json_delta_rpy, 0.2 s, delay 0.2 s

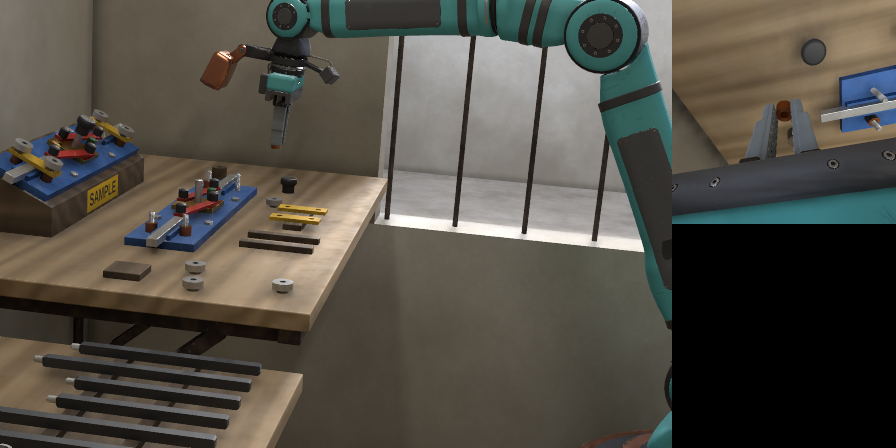R 866 -99 90, 8 1 -100, -11 99 0, 16. Camera 250 1839 447, 24 -94 -24, -96 -26 7

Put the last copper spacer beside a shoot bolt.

{"arm": {"position": {"x": 7.8, "y": 41.2, "z": -0.5}, "grip": 0.00}}
